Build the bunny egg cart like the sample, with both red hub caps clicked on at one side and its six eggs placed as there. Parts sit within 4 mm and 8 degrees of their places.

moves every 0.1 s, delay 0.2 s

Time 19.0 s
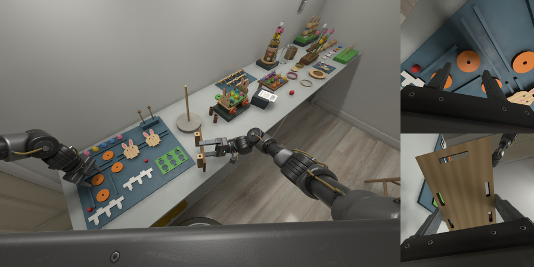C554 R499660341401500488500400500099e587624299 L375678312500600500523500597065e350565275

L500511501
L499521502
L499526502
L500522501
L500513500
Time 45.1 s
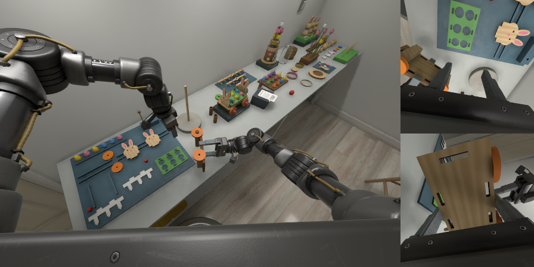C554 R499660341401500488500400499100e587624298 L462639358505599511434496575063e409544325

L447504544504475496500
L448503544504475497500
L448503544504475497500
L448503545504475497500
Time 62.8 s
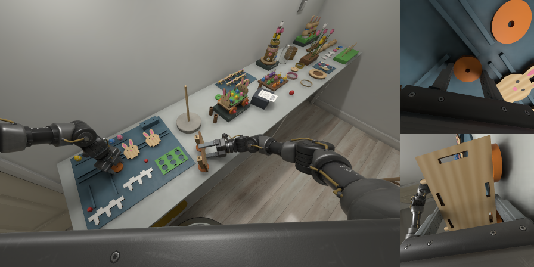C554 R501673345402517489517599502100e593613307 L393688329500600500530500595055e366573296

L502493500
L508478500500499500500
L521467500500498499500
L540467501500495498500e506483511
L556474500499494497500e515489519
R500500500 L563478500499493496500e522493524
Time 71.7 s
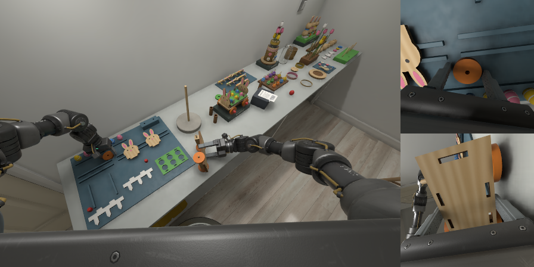C554 R501673345402517489517598502100e593613307 L374688346500600500404500471065e370580298

hold
L503491500500501500500
L509476501500503500500
L524467503501510499500
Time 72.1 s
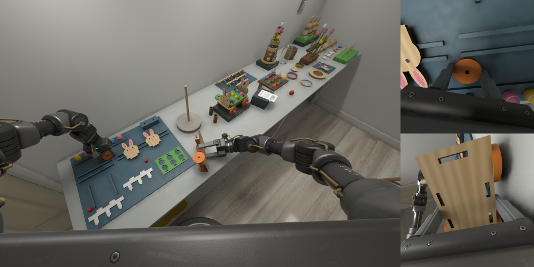C554 R501673345402517489517598502100e594613307 L374687346500600500404500472055e370580298

L543470505502518499500e498480505
L558477506503524498500e506484512
L565481508503527498500
L566481508503528498500
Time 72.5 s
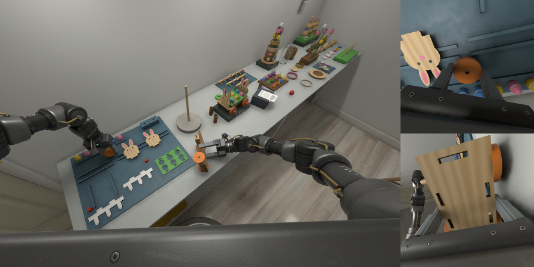C554 R501673345402517489517598503100e594613307 L385677348501600502401501487055e369572299

L566481507502528498500
L566480507503527497500
L566481507503527497500e527490524
L565481507503527498500
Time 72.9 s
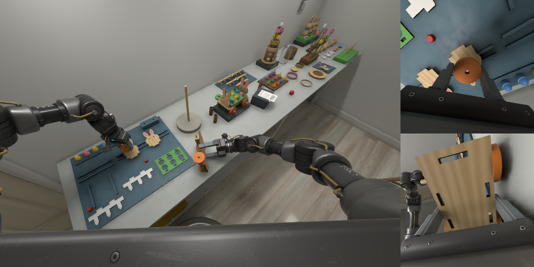C554 R501673345402517489517599502100e593613307 L410669351505600505403504524055e376570306

L565481507503527498500
L566481506503527498500
L566481506503528498500
L565481506503527498500e542487523
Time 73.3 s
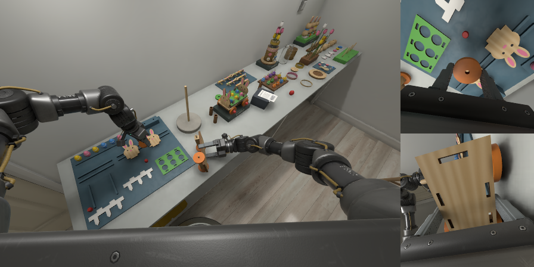C554 R500673345402517489517599502100e593613307 L435662353510599506418505557055e388566316

L566481507503527497500
L565481507503527498500
L565481506503527498500
L565482506503527498500
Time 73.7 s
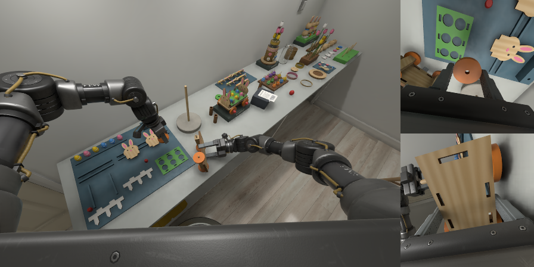C554 R500673345402517489517599502100e594613307 L461655356515599506444504583055e405562324

L565486506503527497500e555488513
L556495505503523498500e551493509
L540507504502516499500
L522513502501508499500
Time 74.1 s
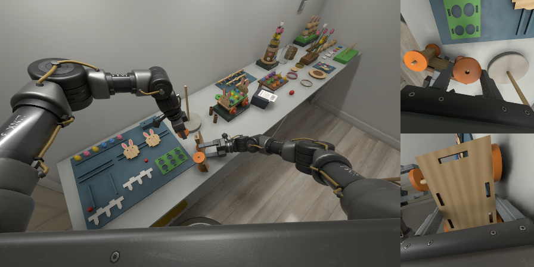C554 R500673345402517489517598502100e593613307 L486649358519598503478501597055e425557329

L508510501
hold
hold
hold
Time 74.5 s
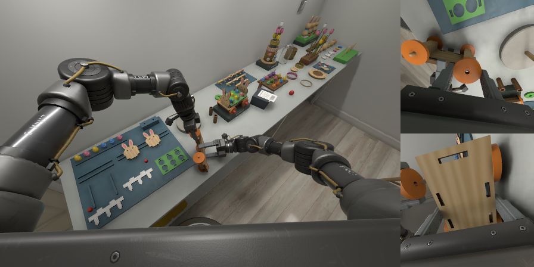C554 R501673345402517489517598502100e593613307 L494653359520598502489500599055e431561329

hold
L500502500
L500504500
L500506500
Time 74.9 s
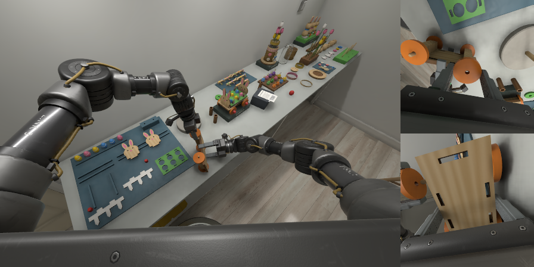C554 R500673345402517489517599502100e593613307 L494653359521598502488500599055e431561329

L501506500
L501506500
L501505500
L501505500
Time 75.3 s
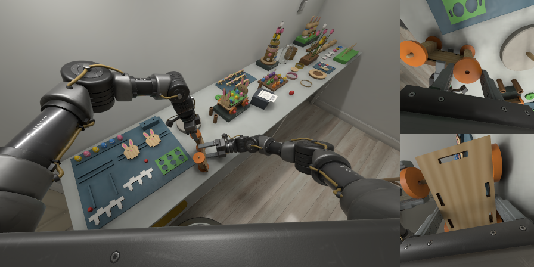C554 R501673345402517489517598502100e593613307 L495655359521598502488500599055e432562329

L501506500
L501505500
hold
hold
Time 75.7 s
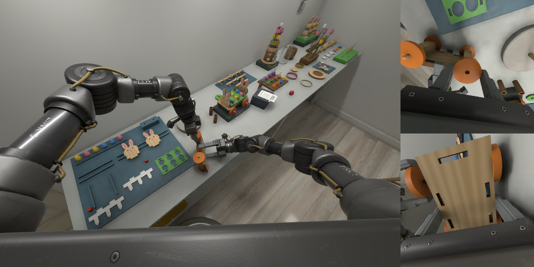C554 R500673345402517489517598502100e593613307 L495657359521598502488500599055e433564329

L500501500
L501506500
L502511500
L502510500
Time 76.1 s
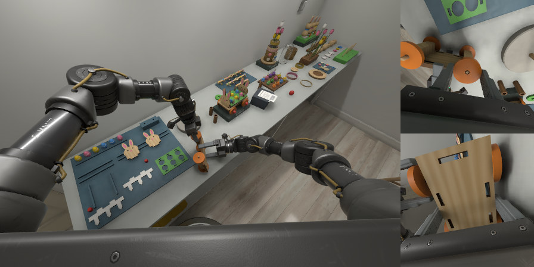C554 R500673345402517489517598502100e593613307 L495658359521598502488500599055e433565329

hold
L500500500
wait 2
L500500500500500500510
hold
